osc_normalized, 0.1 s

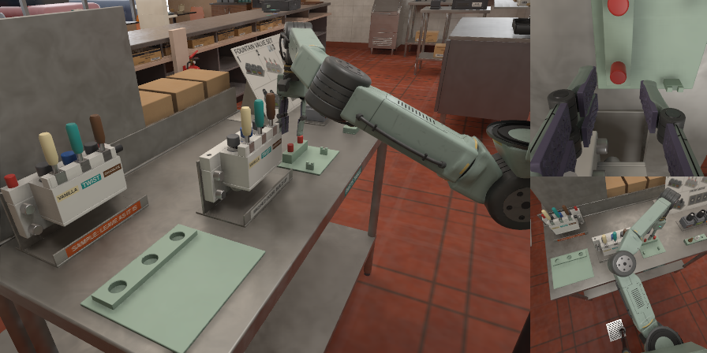R 776 -134 96, -2 14 -99, -99 -13 0, 38. Base. Camera 236 731 481, 53 -71 -47, -81 -58 -3

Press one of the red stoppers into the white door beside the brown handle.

[0.000, 0.000, 0.000, 0.000, 0.000, 0.000, 0.37, 0.000, 0.000, 0.000]
